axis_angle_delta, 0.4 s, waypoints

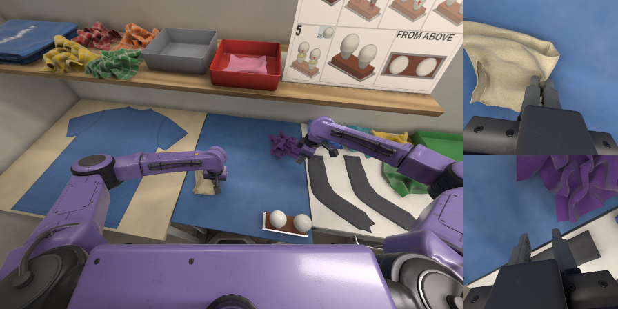R 502 -327 67, 0 0 -100, 86 -51 0, 34. L 404 73 16, 1 5 -100, -4 -100 -5, 9. Base. Head 0 57. Camera 120 0 695, 54 0 -84, 0 -100 0

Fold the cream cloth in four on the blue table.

right position: 0.0 0.0 0.0; rotation: -0.50 -0.14 0.85 0.9
left position: 0.0 0.0 0.2; rotation: 0.17 0.93 0.33 0.3; gripper: 0.7
base: 0.0 0.0 0.0
head: 0.1 0.0
